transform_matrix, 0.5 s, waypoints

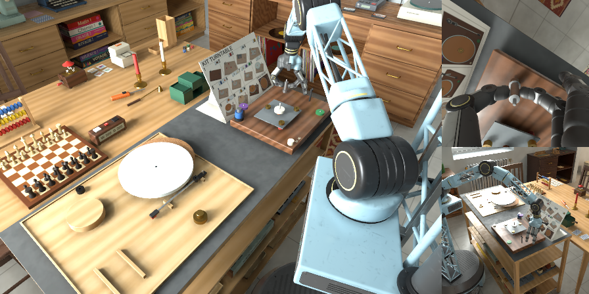R 368 -794 897, 0 0 -100, -99 -13 0, 16, tips 0 -22 157, 30 95 176, 0 17 160, -30 95 176. Base. Camera 215 576 1709, 26 -70 -67, -94 -33 -1
matrix: 0.131 -0.991 -0.003 0.368 -0.991 -0.131 0.001 -0.794 -0.001 0.003 -1.000 0.897; gripper: 0.016; thumb: 0.000 -0.022 0.157; index: 0.030 0.095 0.176; middle: 0.000 0.017 0.160; ring: -0.030 0.095 0.176
base: 0.000 0.000 0.000

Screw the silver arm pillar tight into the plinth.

matrix: 0.135 -0.991 0.000 0.369 -0.991 -0.135 0.000 -0.794 0.000 0.000 -1.000 0.896; gripper: 0.028; thumb: 0.000 -0.027 0.157; index: 0.030 0.117 0.163; middle: 0.000 0.024 0.160; ring: -0.030 0.118 0.163
